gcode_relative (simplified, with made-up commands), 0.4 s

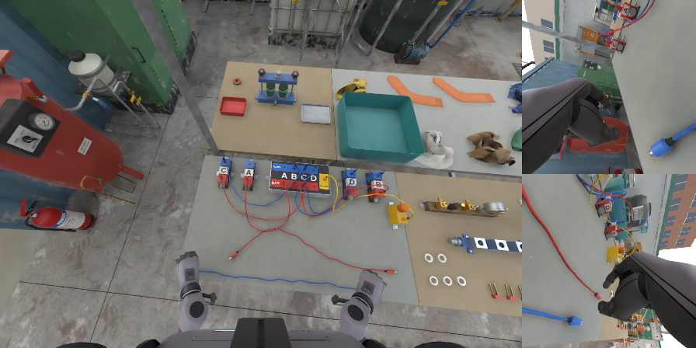R 69 -441 83, -14 -67 -73, 93 -34 13, 13, tips 15 27 124, 22 66 126, 5 44 74, -11 40 66, -27 37 60. L 147 307 79, 21 59 -78, -97 6 -21, 14, tips 15 -27 124, 22 -66 126, 5 -44 74, -11 -40 66, -27 -38 60. Base. Head 0 69. Camera 216 0 893, 36 0 -93, 0 -100 0

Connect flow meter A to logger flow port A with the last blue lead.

T1 G91 G1 X-37.1 Y-19.4 Z-27.1 A-6.7 B-2.4 C-1.2 S13.2
T2 G91 G1 X-41.8 Y-17.1 Z-22.7 A9.2 B-1.6 C0.5 S13.6
